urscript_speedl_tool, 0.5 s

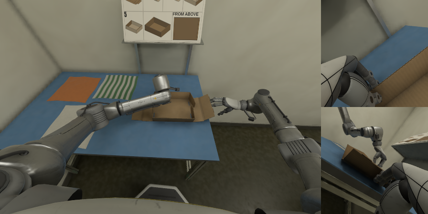R 357 620 491, -59 79 17, -76 -61 22, 104, tips 9 -10 133, 25 112 135, 6 112 136, -12 113 132. L 31 564 595, 1 99 12, -9 12 -99, 0, tips 17 -42 133, 25 -55 135, 4 -54 134, -11 -54 131. Base. Head 5 50. Camera 1414, 0 77 64, 100 0 0

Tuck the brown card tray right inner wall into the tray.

speedl(in_tool([0.000, 0.034, -0.008, -0.02, -0.02, 0.04]), a=5) # right
rq_move(0) # right
set_thumb([0.000, 0.000, 0.000]) # right
set_index([0.000, 0.000, 0.000]) # right
set_middle([0.000, 0.000, 0.000]) # right
set_ring([0.000, 0.000, 0.000]) # right
speedl(in_tool([0.000, 0.000, 0.000, 0.00, 0.00, 0.00]), a=5) # left
rq_move(255) # left
set_thumb([0.000, 0.000, 0.000]) # left
set_index([0.000, 0.000, 0.000]) # left
set_middle([0.000, 0.000, 0.000]) # left
set_ring([0.000, 0.000, 0.000]) # left
set_base([0.000, 0.000, 0.000])
set_head([0.00, 0.00])
